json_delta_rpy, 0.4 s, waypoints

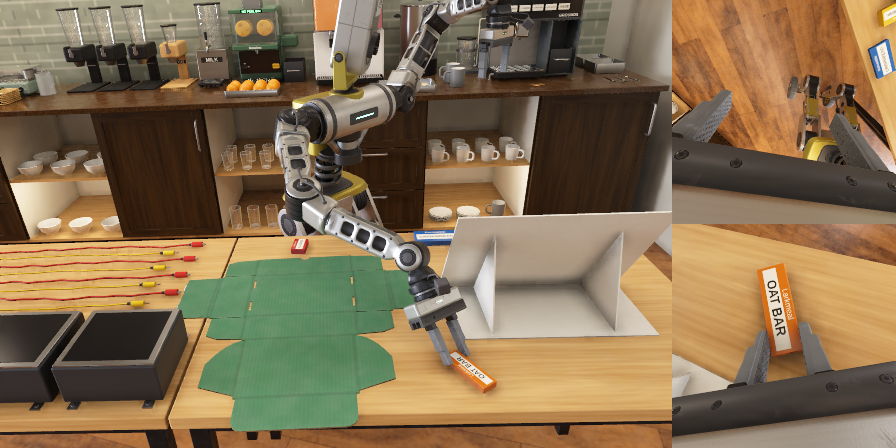R 699 -373 19, 65 -15 -74, -22 -97 0, 33. L 314 344 410, 0 0 -100, 0 -100 0, 110. Base. Camera 1100 -1042 702, -66 60 -46, 69 72 -4

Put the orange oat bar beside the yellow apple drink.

{"right": {"position": {"x": -44.6, "y": 3.7, "z": 41.5}, "rotation": {"roll": 0.0, "pitch": 0.0, "yaw": -0.5}, "grip": 0.21}, "left": {"position": {"x": -0.1, "y": 0.0, "z": 0.1}}}
